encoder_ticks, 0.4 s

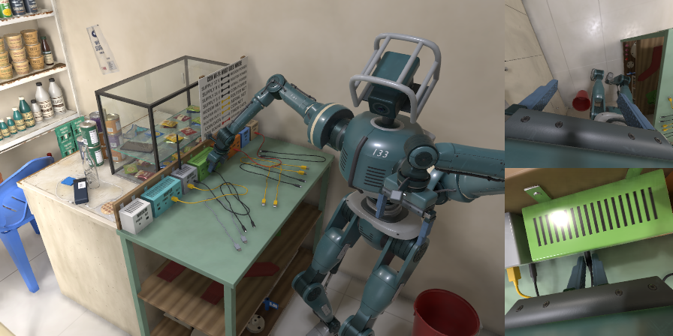R joints 22 103 -66 92 73 -36 76, 287 -684 827, 17 -37 -91, -91 -42 0, 13. L joints -6 124 36 120 -47 94 -135, 307 281 1174, 0 0 -100, 0 -100 0, 110. Torso joints 390. Base. Camera 1037 673 1800, -50 -69 -53, -82 58 2
2297,3219,1300,3092,2873,1634,2908,13,1980,3457,2462,3412,1516,3122,507,110,390,0,0,2048

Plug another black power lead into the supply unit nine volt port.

2297,3224,1300,3101,2869,1633,2915,23,1980,3457,2462,3412,1516,3122,507,110,390,0,0,2048
